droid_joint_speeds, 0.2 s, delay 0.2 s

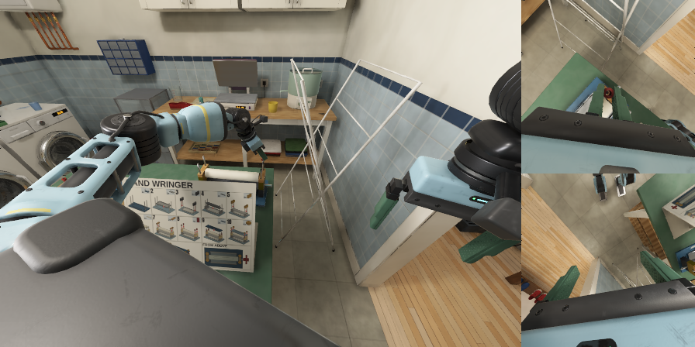R joints 101 29 -62 116 -76 115 -90, 346 -116 1193, 0 0 -100, 0 100 0, 110. L joints 102 41 -102 62 -73 54 -25, 660 309 1022, 38 -30 -88, -65 -76 -2, 15. Torso joints 506. Base. Head 27 40. Camera 105 38 1441, 68 35 -64, 45 -89 0

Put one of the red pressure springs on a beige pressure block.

[0.00, 0.00, 0.00, 0.00, 0.00, 0.00, 0.01, 0.00, -0.06, -0.01, 0.00, -0.02, -0.01, -0.05, -0.02, 0.94, 0.000, 0.000, 0.000, 0.00, 0.00, 0.00]
